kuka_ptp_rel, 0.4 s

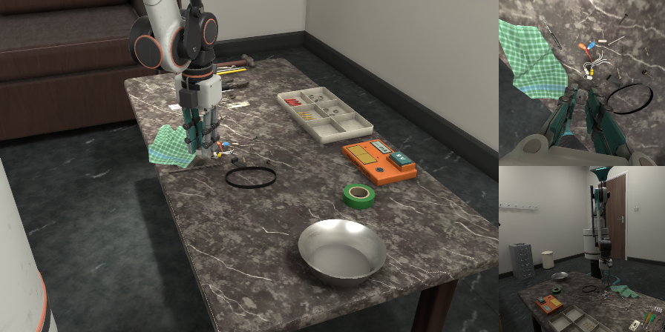R joints 47 78 163 0 90 3, 459 -454 478, 0 0 -100, -76 -65 0, 22. Torso joints 6. Camera -438 -238 1000, 79 -29 -54, -35 -94 -1

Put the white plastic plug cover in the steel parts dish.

PTP_REL {A1 0.10, A2 -4.87, A3 -1.37, A4 0.00, A5 0.01, A6 -0.10}
GRIP(16.4)
